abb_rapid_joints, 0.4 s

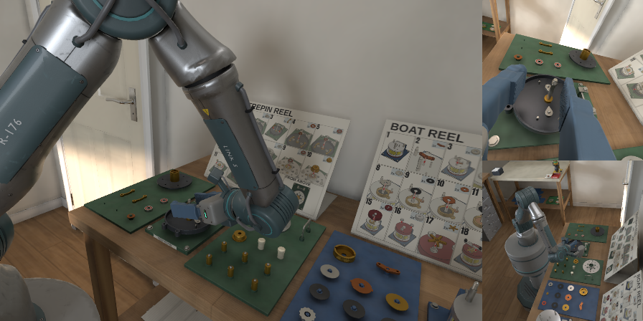R joints 93 32 120 59 82 24, 220 -380 83, 87 33 -37, 37 -93 4, 52. Torso joints 75. Base. Camera -368 -244 431, 86 -35 -37, -35 -93 7
MoveAbsJ [93.2,31.6,119.8,59.1,81.6,23.6], vmax, fine, tool0;
g_MoveTo 52.1;
Set_torso [75.0];
Set_base [0.0,0.0,0.0];

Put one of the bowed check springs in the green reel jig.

MoveAbsJ [80.1,17.0,124.3,54.4,66.5,36.8], vmax, fine, tool0;
